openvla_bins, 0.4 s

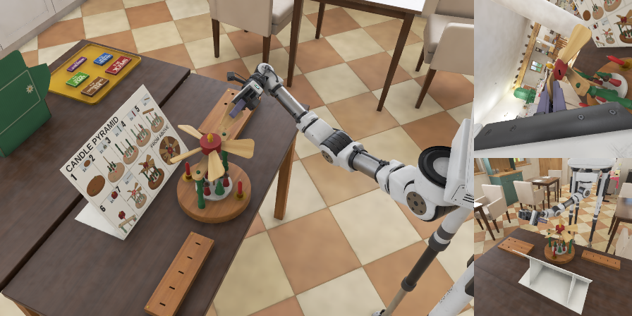R -15 -136 1329, -47 67 -58, -50 34 80, 3. Base. Camera 1146, 0 -68 -73

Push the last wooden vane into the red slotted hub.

127 131 132 129 128 126 1 128 128 128
